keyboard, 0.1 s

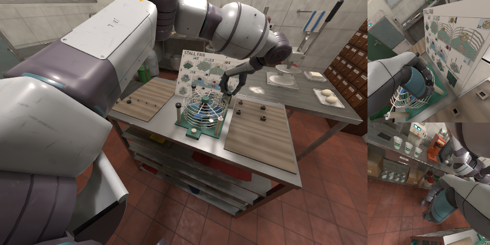R 638 212 -64, 0 100 0, -76 0 -64, 36, tips 21 30 153, 30 86 155, 6 86 155. L 254 349 597, -1 100 -1, 86 0 -50, 20, tips 22 -37 153, 30 -76 155, 6 -77 155. Base. Head 45 45. Camera 496, 0 70 71, 100 0 0

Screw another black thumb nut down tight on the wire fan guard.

L> e9 x15 thumb 0 -1 0 index -1 2 -1
